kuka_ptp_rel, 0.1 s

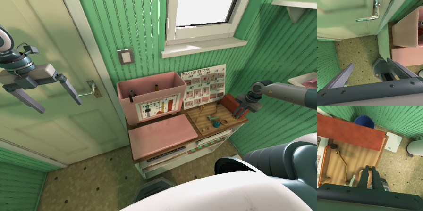R joints 100 98 -121 97 -94 69 -100, 362 -695 859, 0 1 -100, -98 -18 0, 13. L joints 105 49 -89 110 -77 98 -118, 554 262 1135, 0 0 -100, 0 -100 0, 128. Torso joints 747. Base. Head -20 48. Camera 128 -29 1470, 63 -23 -75, -34 -94 0

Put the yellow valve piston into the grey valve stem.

R: PTP_REL {A1 0.44, A2 0.73, A3 1.88, A4 1.16, A5 -0.49, A6 2.27, A7 -0.28}
R: GRIP(0.2)
